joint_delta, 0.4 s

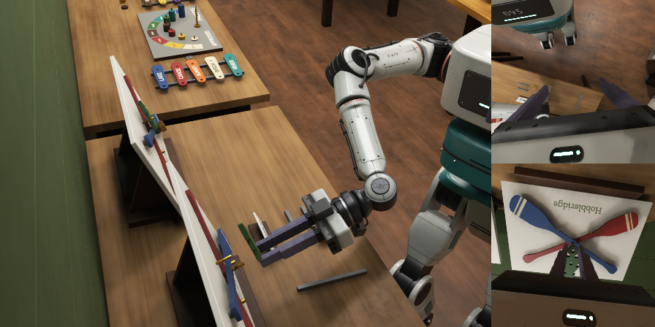R joints 104 8 -123 74 -140 75 -67, 735 -146 194, 85 -40 -35, 44 90 2, 25. L joints 156 25 -114 85 147 -105 54, 350 130 434, 0 0 -100, 0 100 0, 128. Torso joints 314. Base. Camera 1249 396 997, -52 -59 -61, -74 68 -3

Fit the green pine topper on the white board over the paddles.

R481492492449492466484475 B500500500
